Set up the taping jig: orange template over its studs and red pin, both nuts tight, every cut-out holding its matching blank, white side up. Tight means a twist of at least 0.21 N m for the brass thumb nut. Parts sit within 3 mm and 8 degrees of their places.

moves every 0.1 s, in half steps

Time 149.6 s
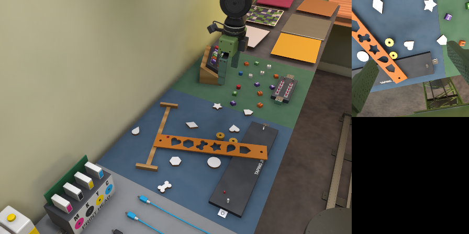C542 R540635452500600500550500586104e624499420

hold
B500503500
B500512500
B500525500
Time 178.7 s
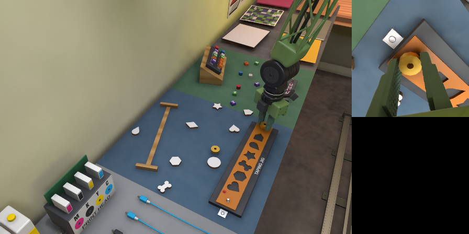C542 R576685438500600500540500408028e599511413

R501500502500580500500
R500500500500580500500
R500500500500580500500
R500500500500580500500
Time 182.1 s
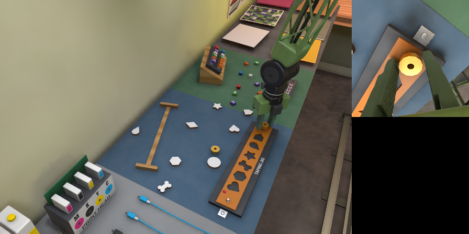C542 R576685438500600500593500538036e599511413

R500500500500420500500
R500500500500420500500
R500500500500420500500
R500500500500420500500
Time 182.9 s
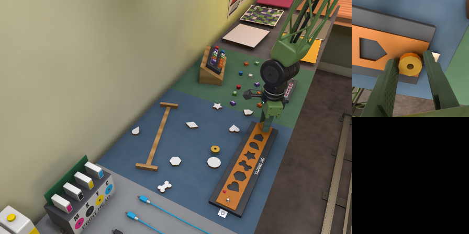C542 R576685438500600500496500600036e599511413

R500500500500420500500
R500500500500420500500
R500500500500420500500
R500500500500422500500
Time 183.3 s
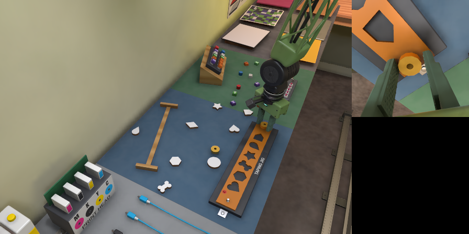C542 R576685438500600500440500580036e599512413

R500500500500422500500
R500500500500420500500
R500500500500420500500
R500500500500420500500
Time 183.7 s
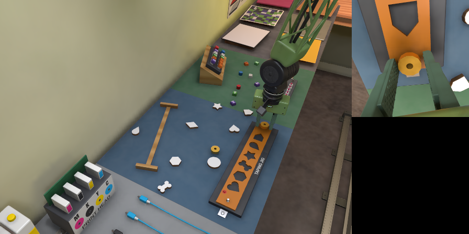C542 R576685438500600500405500531036e599512413

R500500500501420502500
R500500500501420502500
R500500500500420500500
R500500500500424500500
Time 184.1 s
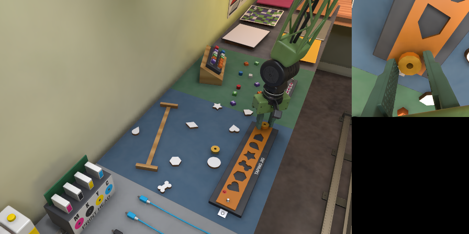C542 R576685438500600500404500471036e599511413

R500500500500452500500
R500500500500482500500
R500500500
hold
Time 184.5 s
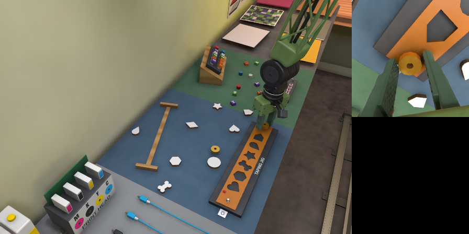C542 R576685438500600500410500457036e599511413

R500500500500500500464
R500500500
hold
hold
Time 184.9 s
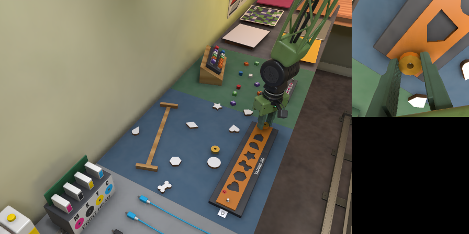C542 R576685438500600500410500457028e599512413

hold
hold
hold
hold
R500500500500534500500
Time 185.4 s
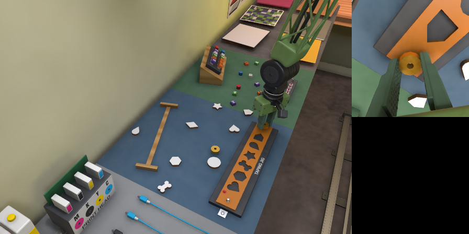C542 R576685438500600500408500460028e599512413

R500500500500568500500
R500500500500580500500
R500500500500580500500
R500500500500580500500
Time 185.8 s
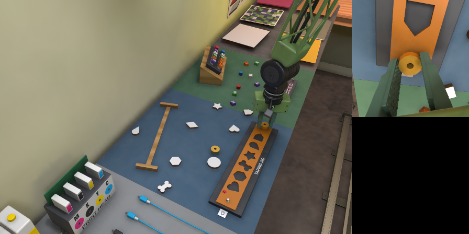C542 R576685438500600500402500519028e599512413

R500500500500580500500
R499500498500580500500
R499500498500580500500
R500500500500580500500
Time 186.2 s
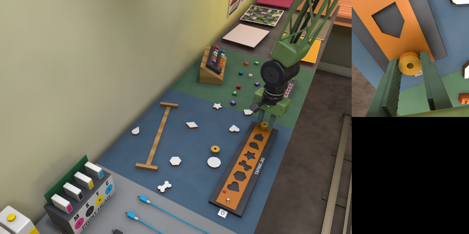C542 R577685438500600500430500572028e599512413

R500500500500580500500
R498500501500580500500
R497500500500580500500
R497500500500580500500
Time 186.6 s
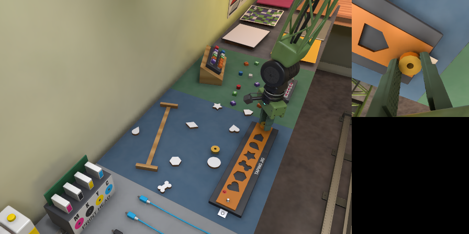C542 R577685438500600500484500599028e599512413

R498500501500580500500
R498500501500580500500
R498500501500580500500
R498500501500580500500
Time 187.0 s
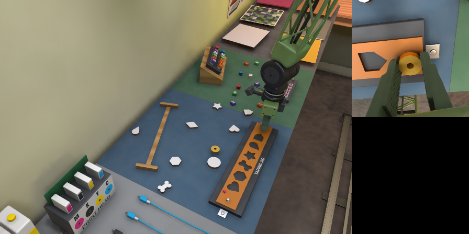C542 R577685438500600500543500590028e599512413

R498500501500580500500
R498500501500580500500
R498500501500580500500
R498500501500580500500
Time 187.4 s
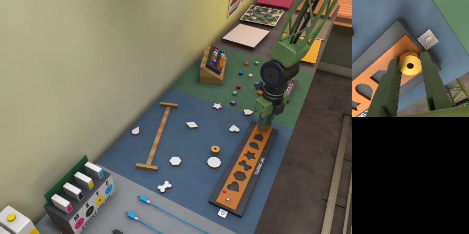C542 R577685438500600500587500549028e599512413

R498500501500580500500
R498500501500580500500
R498500501500580500500
R498500501500580500500
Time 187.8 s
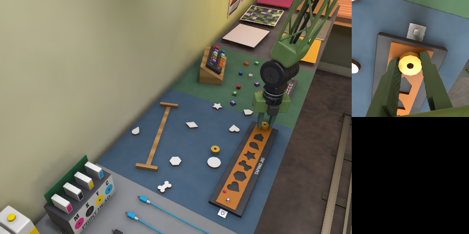C542 R576685438500600500599500490028e599512413

R500500503500580500500
R500500503500580500500
R500500503500580500500
R498500501500580500500
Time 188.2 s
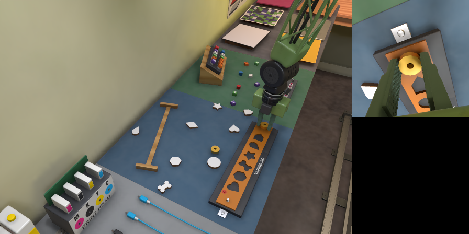C542 R576685438500600500576500435028e599512413

R498500501500580500500
R501500502500580500500
R501500502500580500500
R501500502500580500500
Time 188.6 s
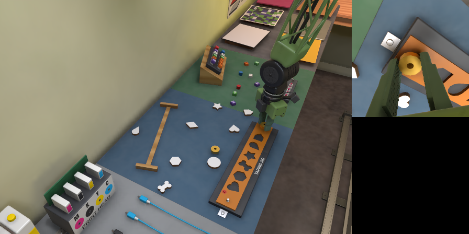C542 R576685438500600500532500405028e599512413

R500500500500580500500
R500500500500580500500
R501500502500580500500
R501500502500580500500
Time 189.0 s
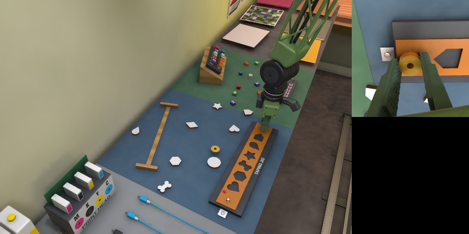C542 R576685438500600500465500406028e599512413

R500498500500570500500
R500498500500538500500
hold
R500498500500502500500
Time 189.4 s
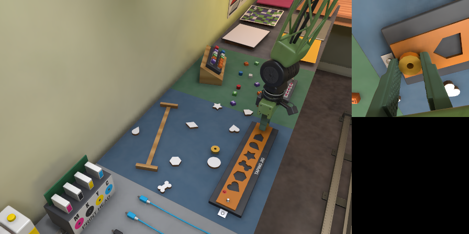C542 R576685438500600500443500418028e599512413

hold
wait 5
R500496500500500500510
R500496500500500500508
hold
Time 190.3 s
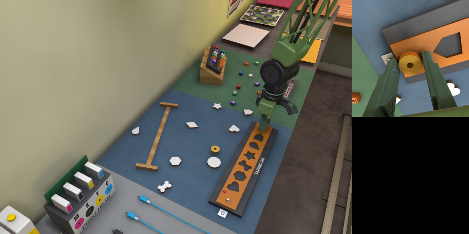C542 R576685438500600500443500418036e599511413

hold
R500502500500490500500
R500500500500458500500
R500500500500432500500
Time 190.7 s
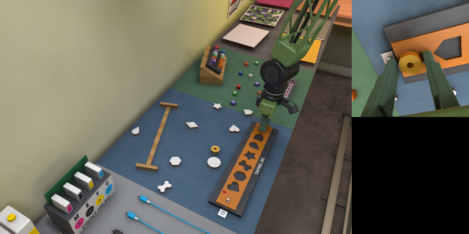C542 R576685438500600500455500411036e599511413

R500500500500422500500
R500500500500420500500
R500500500500420500500
R500500500500420500500
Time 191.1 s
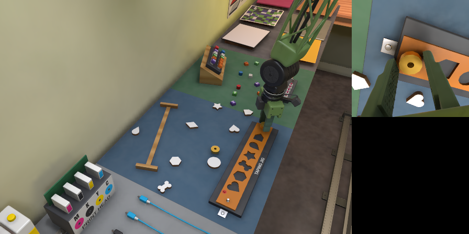C542 R576685438500600500513500401036e599511413

R500500500500420500500
R500500500500420500500
R500500500500420500500
R500500500500420500500
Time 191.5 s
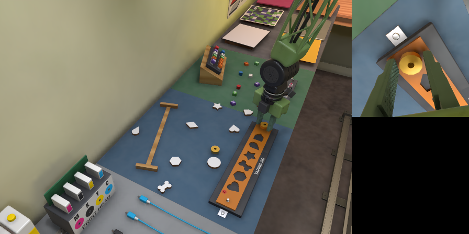C542 R576685438500600500568500426036e599511413

R500500500500422500500
R500500500500422500500
R500500500500420500500
R500500500500420500500
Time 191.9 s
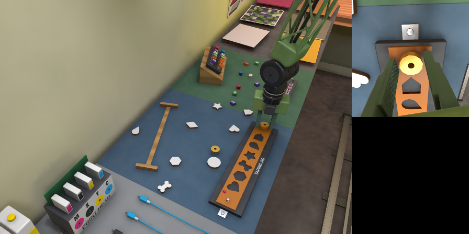C542 R576685438500600500598500478036e599511412

R500500500500420500500
R500500500500420500500
R500500500500420500500
R500500500500420500500
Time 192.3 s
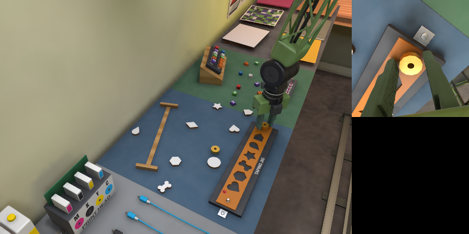C542 R576685438500600500592500538036e599511412

R500500500500420500500
R500500500500420500500
R500500500500420500500
R500500500500420500500
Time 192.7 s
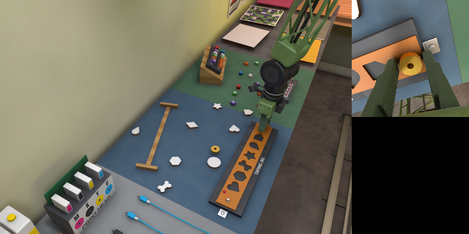C542 R576685438500600500554500584036e599511412

R500500500500420500500
R500500500500422500500
R500500500500422500500
R500500500500420500500
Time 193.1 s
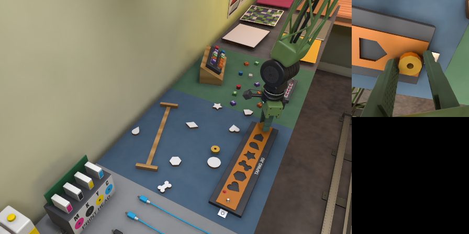C542 R576685438500600500497500600036e599511413

R500500500500420500500
R500500500500420500500
R500500500500420500500
R500500500500420500500
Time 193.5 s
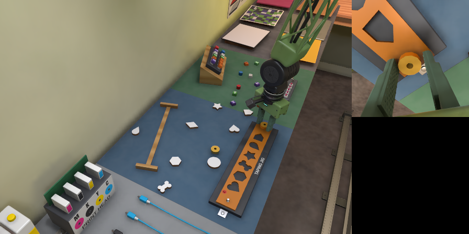C542 R576685438500600500440500580036e599511413

R500500500500420500500
R500500500500420500500
R500500500500420500500
R500500500500420500500
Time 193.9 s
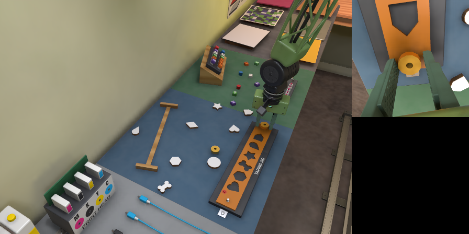C542 R576685438500600500405500531036e599511413

R500500500500420500500
R500500500500420500500
R500500500500420500500
R500500500500436500500
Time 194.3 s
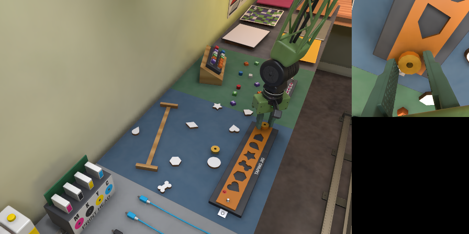C542 R576685438500600500404500471036e599511413

R500500500500468500500
hold
hold
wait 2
R502502499
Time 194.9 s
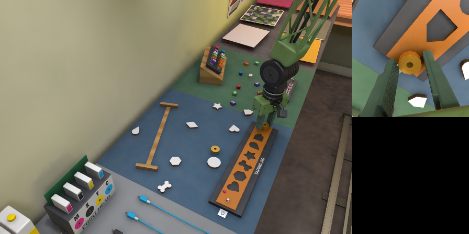C542 R576685438500600500410500457036e599511413

hold
hold
hold
R501500502500500500464
hold
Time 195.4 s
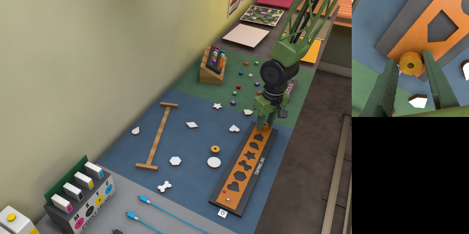C542 R577685438500600500409500458034e599512413

hold
hold
R500500500
hold
